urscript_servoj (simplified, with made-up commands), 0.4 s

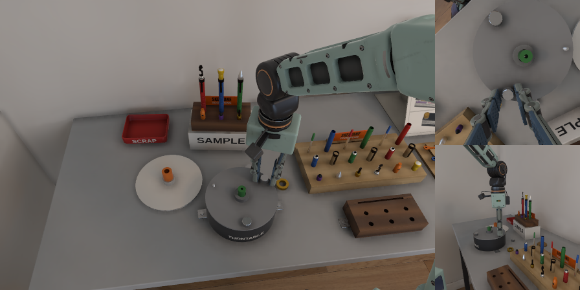R joints 36 12 14 117 -4 51 -135, 400 -158 91, 0 0 -100, 90 43 0, 27. Torso joints 244. Base. Camera 183 225 695, 45 -47 -76, -73 -68 -2
servoj([0.6241, 0.2123, 0.2452, 2.0400, -0.0647, 0.8956, -2.3611])
rq_move(205)
set_torso([0.244])
set_base([0.000, 0.000, 0.0000])

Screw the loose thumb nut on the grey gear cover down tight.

rq_move(227)
